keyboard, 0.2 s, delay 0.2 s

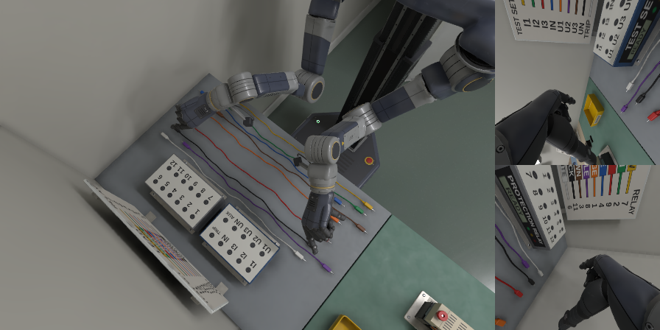R -228 872 482, -54 68 50, -68 0 -74, 72, tips 15 -12 123, 16 105 124, 6 44 74, -10 40 66, -21 39 60. L 173 871 114, 54 68 -49, 68 0 74, 72, tips 15 12 123, 16 -106 124, 6 -43 74, -10 -40 66, -22 -39 60. Base. Camera 1082, -4 94 34, 100 5 0

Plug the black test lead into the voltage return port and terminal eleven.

R> x1 L> x1 B 6 -3 0.1
